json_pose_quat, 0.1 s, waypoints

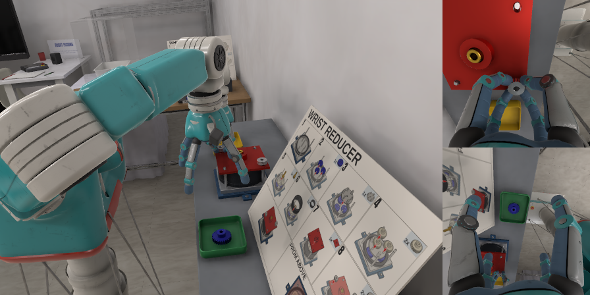R 386 -251 192, 0 1 -100, -77 64 0, 126, tips 0 -73 123, 72 0 123, 0 72 123, -72 0 123. L 430 50 93, 0 0 -100, -71 -70 0, 20, tips 0 17 122, 17 0 122, 0 -16 122, -17 0 122. Base. Camera 363 -820 510, 7 90 -43, 99 -11 -8
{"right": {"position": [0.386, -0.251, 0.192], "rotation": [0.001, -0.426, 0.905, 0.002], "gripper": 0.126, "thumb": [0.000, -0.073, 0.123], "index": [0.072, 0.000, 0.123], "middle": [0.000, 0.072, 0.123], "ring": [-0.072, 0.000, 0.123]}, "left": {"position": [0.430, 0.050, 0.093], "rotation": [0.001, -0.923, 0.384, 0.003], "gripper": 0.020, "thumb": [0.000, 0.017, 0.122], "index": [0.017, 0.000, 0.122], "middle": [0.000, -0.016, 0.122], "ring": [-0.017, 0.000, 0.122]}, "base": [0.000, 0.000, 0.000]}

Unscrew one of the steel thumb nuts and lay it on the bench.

{"right": {"rotation": [0.001, -0.422, 0.907, 0.004]}, "left": {"position": [0.429, 0.049, 0.094], "rotation": [0.002, -0.996, -0.088, 0.002], "gripper": 0.005, "thumb": [0.000, -0.005, 0.107], "index": [-0.015, 0.000, 0.099], "middle": [0.000, 0.016, 0.098], "ring": [0.016, 0.000, 0.097]}}
